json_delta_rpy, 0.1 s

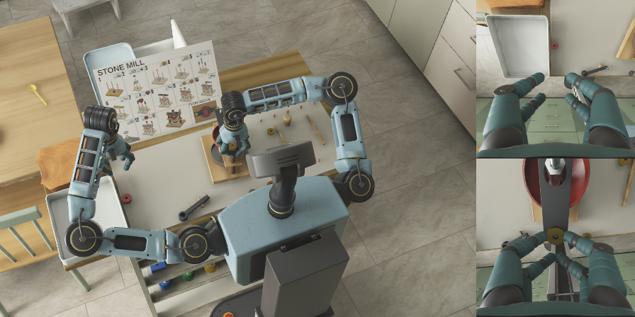R 393 -4 195, 0 0 -100, -12 -99 0, 22, tips 18 -19 131, 19 19 131, -19 7 128, -19 -7 127. L 403 360 300, 0 -1 -100, 0 -100 1, 31, tips 19 23 131, 19 -24 131, -19 -24 131, -19 24 131. Base. Camera -532 362 1649, 51 -21 -83, -37 -93 1

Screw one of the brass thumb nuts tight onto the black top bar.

{"right": {"position": {"x": 3.2, "y": 4.1, "z": -0.2}, "rotation": {"roll": 0.4, "pitch": -0.2, "yaw": -12.4}, "grip": 0.06, "thumb": {"thumb_x": 0.0, "thumb_y": -1.0, "thumb_z": 1.0}, "index": {"index_x": 0.0, "index_y": 2.3, "index_z": 1.1}, "middle": {"middle_x": 0.0, "middle_y": 1.6, "middle_z": 1.2}, "ring": {"ring_x": 0.0, "ring_y": -2.6, "ring_z": 1.2}}}
